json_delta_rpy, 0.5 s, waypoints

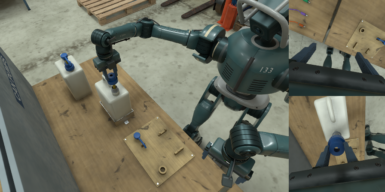R 459 -481 1089, 0 0 -100, -98 18 0, 38. L 506 115 1080, 0 0 -100, 0 -100 0, 110. Base. Camera 798 79 1718, -43 -44 -78, -67 74 -5

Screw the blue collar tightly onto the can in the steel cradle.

{"right": {"position": {"x": -0.1, "y": 0.0, "z": -54.6}, "rotation": {"roll": -0.1, "pitch": 0.1, "yaw": 18.5}, "grip": 0.25}, "left": {"position": {"x": 0.1, "y": 0.1, "z": -0.3}}}
